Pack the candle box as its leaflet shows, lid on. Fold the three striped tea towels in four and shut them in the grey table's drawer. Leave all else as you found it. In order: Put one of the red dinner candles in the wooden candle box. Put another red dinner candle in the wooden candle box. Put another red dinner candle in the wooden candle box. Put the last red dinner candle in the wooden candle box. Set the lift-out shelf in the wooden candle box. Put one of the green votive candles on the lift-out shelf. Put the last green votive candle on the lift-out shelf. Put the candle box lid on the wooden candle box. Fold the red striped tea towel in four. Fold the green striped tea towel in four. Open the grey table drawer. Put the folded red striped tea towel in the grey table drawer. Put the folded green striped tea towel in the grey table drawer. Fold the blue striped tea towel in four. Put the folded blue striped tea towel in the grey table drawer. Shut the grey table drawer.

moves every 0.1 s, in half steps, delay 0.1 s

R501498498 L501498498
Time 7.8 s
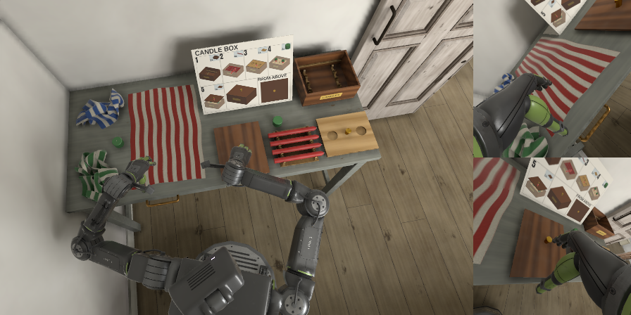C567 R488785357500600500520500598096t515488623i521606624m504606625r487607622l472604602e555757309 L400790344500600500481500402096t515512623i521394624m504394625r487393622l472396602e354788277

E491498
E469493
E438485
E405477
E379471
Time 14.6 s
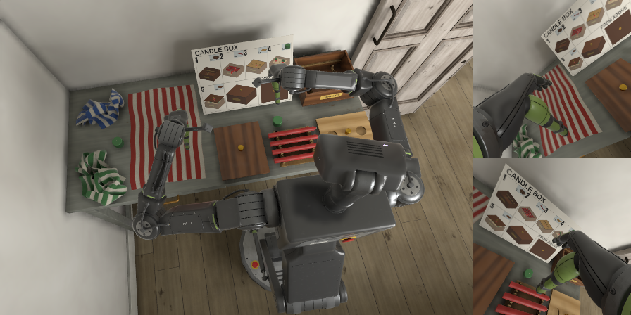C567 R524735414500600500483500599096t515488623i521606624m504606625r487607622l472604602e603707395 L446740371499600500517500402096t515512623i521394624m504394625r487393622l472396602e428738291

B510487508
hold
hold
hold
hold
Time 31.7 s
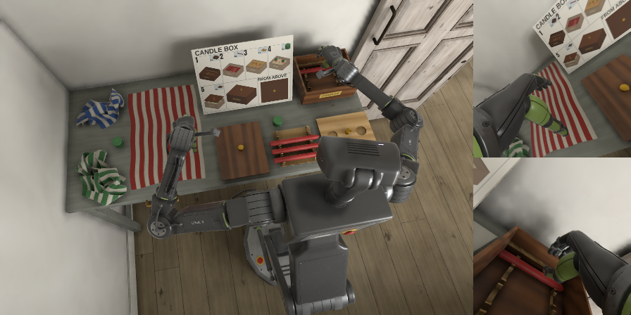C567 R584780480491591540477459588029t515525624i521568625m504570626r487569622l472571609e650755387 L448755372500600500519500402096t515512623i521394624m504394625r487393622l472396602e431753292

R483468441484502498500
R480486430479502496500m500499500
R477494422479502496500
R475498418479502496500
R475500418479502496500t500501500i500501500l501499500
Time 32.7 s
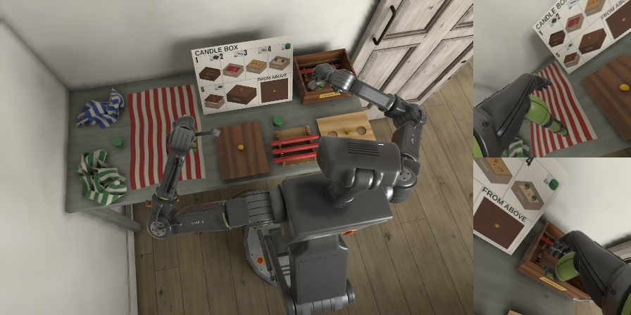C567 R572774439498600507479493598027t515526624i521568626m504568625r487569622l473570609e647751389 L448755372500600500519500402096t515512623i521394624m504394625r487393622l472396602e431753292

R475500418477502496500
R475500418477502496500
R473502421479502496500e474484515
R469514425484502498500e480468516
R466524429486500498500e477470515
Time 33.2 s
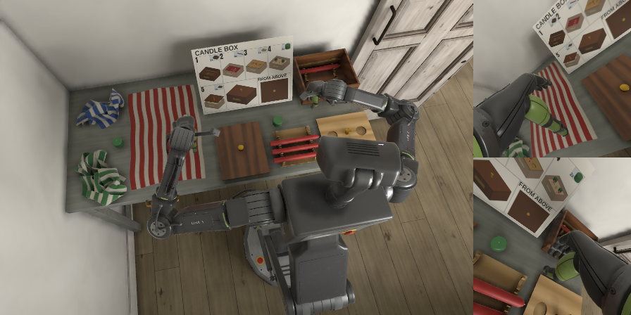C567 R564775417502599488481512597027t515526624i521568625m504568625r487569622l473570609e641747393 L448755372500600500519500402096t515512623i521394624m504394625r487393622l472396602e431753292

R466532431488500497500e471482513
R463536436490500499500e463490512
R463540438492500499500e463496512
R463542440492500499500e457510509
R472550451
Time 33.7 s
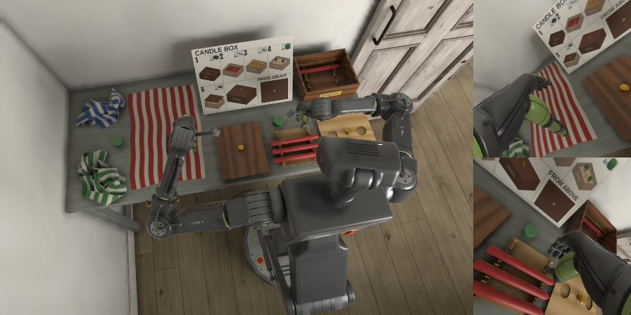C567 R554785398504598479482522596027t515526624i521568625m504568625r487569622l473570609e631746396 L448755372500600500519500402096t515512623i521394624m504394625r487393622l472396602e431753292

R480558464496500500500
R490562479
R499558492
R502544498
R502526500
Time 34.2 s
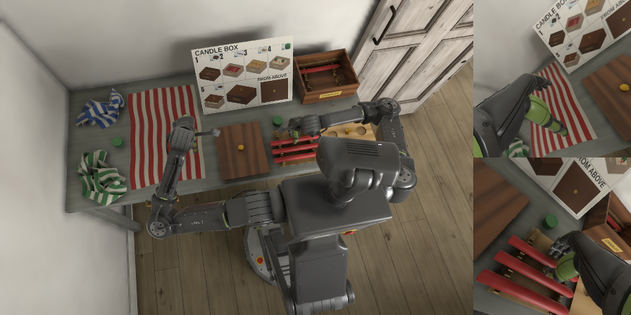C567 R549801392504597476482525595027t515526624i521568625m504568625r487569622l473570609e628754395 L448755372500600500519500402096t515512623i521394624m504394625r487393622l472396602e431753292

R502510498500500500500
hold
hold
R504498500t500505500i500495500m500495500r500494500l500495500
hold
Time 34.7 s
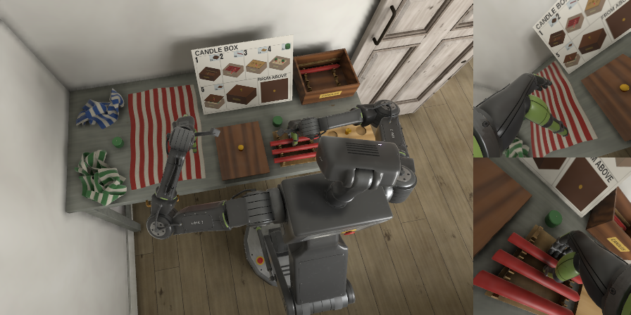C567 R549804392504597476482525595025t515527624i521567625m504567625r487568622l473569609e628755394 L448755372500600500519500402096t515512623i521394624m504394625r487393622l472396602e431753292

Rt500505500i500495500m500495500r500494500l500495500
Rt500499500i500495500m500495500r500494500l500495500
Rt500499500i500495500m500495500r500494500l500495500
Ri500501500m500494500r500499500l500495500
Rt500507498i500499499m500500499r500498499l500496500
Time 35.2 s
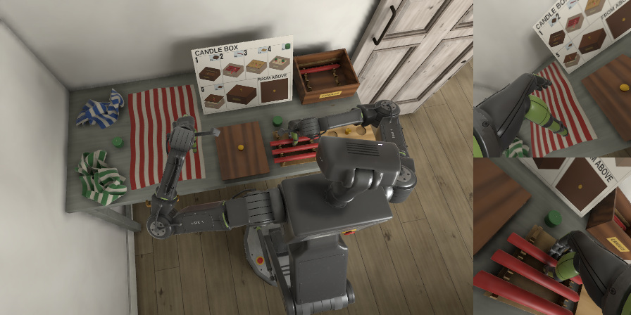C567 R550804392504597476482525595018t515527625i521561626m504560626r487560622l473561609e628755394 L448755372500600500519500402096t515512623i521394624m504394625r487393622l472396602e431753292

R502498498t501515496i500495498m500500499r500498499
Rt502520494i499491497m500498498r501497499
Rm500496498
Rr501496499
Rt501517495
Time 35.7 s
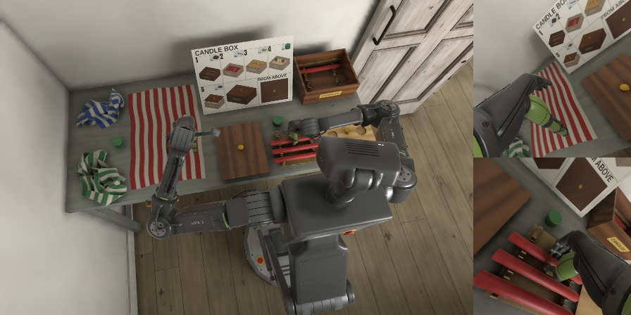C567 R550804392504597476482525595016t515530624i521561625m504561625r488560622l473558609e628755394 L448755372500600500519500402096t515512623i521394624m504394625r487393622l472396602e431753292

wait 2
R502488500
R502476500
R502456500
R504442500
R513438511
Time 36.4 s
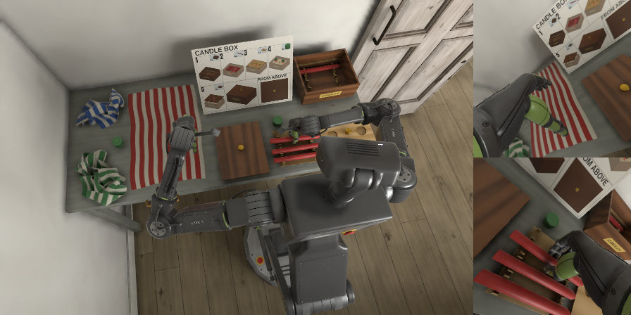C567 R550797392504597476482525595015t516531624i520561625m504561625r488559622l473558609e628750396 L448755372500600500519500402096t515512623i521394624m504394625r487393622l472396602e431753292

R527442523
R545454539
R556468550
R561476556
R561476558
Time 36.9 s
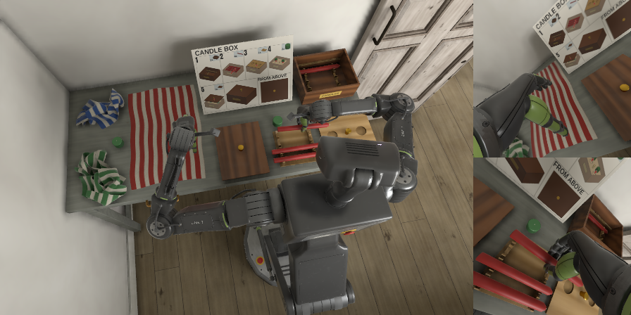C567 R560785402504597476482525595015t516531624i520561625m504561625r488559622l473558609e641743394 L448755372500600500519500402096t515512623i521394624m504394625r487393622l472396602e431753292

R561476558
R561476558
R561476558
R563476557
R559480558
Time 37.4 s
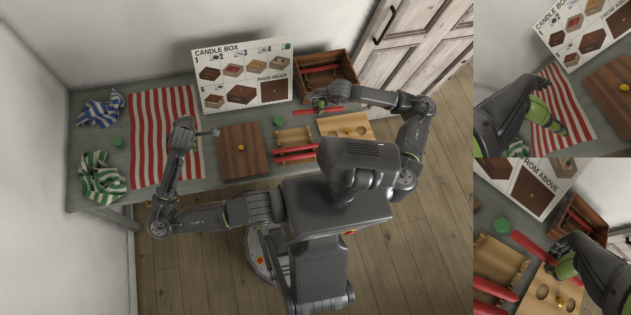C567 R576779418504597475482525595015t516531624i520561625m504561625r488559622l473558609e654739388 L448755372500600500519500402096t515512623i521394624m504394625r487393622l472396602e431753292

R551484563t499516495i500490497
R538492570498498500500
R527498578498496500500
R517504581498496500500
R513508581496496500500
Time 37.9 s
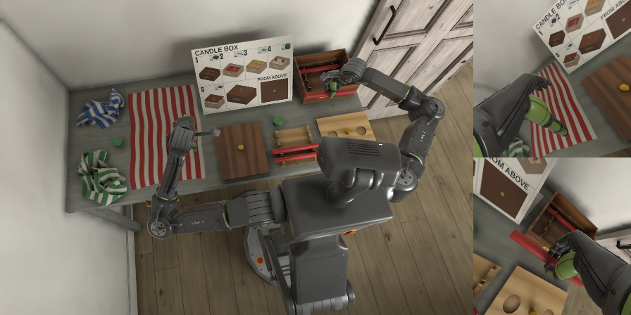C567 R587777438505596474480527594015t516531624i521561625m504561625r488559622l473558609e654738388 L448755372500600500519500402096t515512623i521394624m504394625r487393622l472396602e431753292

R510508573498496500500
R509506563500496500500
R507504544
R505502524500498500500
R503500510
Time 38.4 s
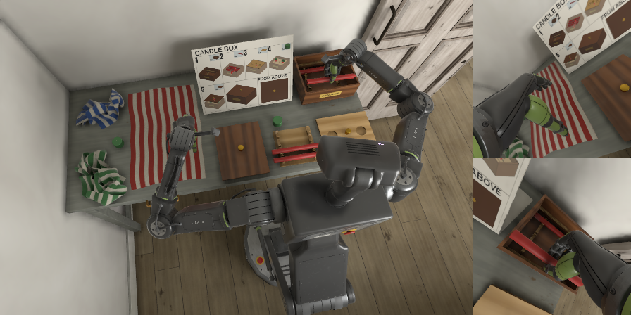C567 R589779455505596471477529593015t516531624i521561625m504561625r488559622l473558609e646737392 L448755373500600500519500402096t515512623i521394624m504394625r487393622l472396602e431753292

hold
hold
hold
R502504498
R502512500
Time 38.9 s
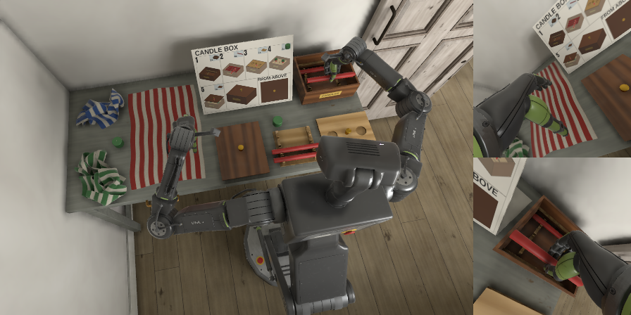C567 R589780456505596471476529593015t516531624i521561625m504561625r488559622l473558609e646738393 L448755372500600500519500402096t515512623i521394624m504394625r487393622l472396602e431753292

R502524500500498500500
R500534498500496502500
R502544498500496502500t498516495
R504550498
R502552498500498500500
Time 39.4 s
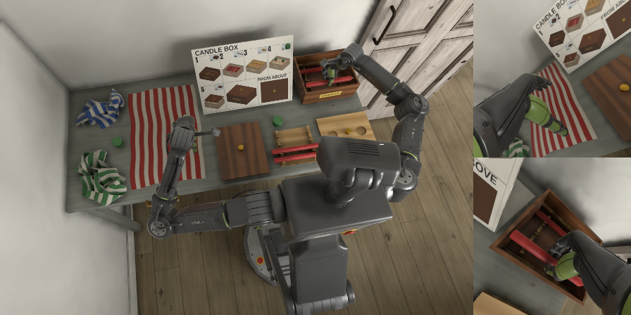C567 R590791456506596471474529592015t515530624i521561625m504561625r488559622l473558609e646742392 L448755372500600500519500402096t515512623i521394624m504394625r487393622l472396602e431753292

R502552498
R500546498
R502538498
R502526498
R502516500t499512496i500493498m500497499r500497499
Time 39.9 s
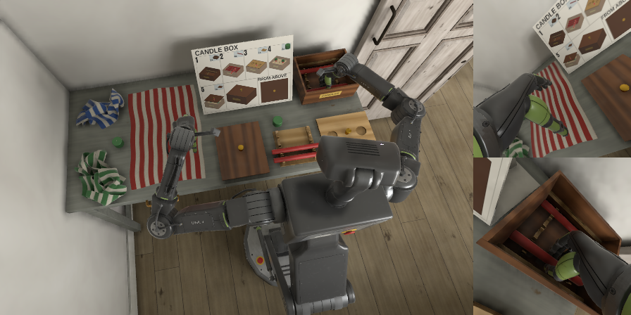C567 R589803456506595471473530592015t515530624i521561625m504561625r488559622l473558609e646748391 L448755372500600500519500402096t515512623i521394624m504394625r487393622l472396602e431753292

Rt499504499i500498499m500499500r500499500
Rt500499500i500501500m500501500r500501500l500501500
R502498502t500497500i500503500m500504500r500504500l500504500
Rt500496500i500504500m500505500r500505500l500505500
Ri500504500
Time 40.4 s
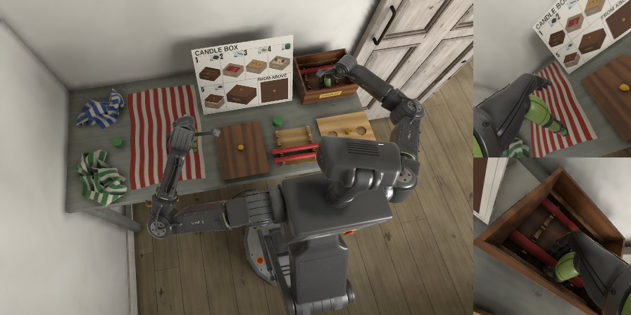C567 R589804456506596471473529592023t516526624i521564625m504564625r488563622l473561609e645748391 L448755372500600500519500402096t515512623i521394624m504394625r487393622l472396602e431753292

R502498500
Rt500501500m500502500r500505500l500507500
Ri500501500r500504500l500507500
Rt500501500m500501500
R502490498
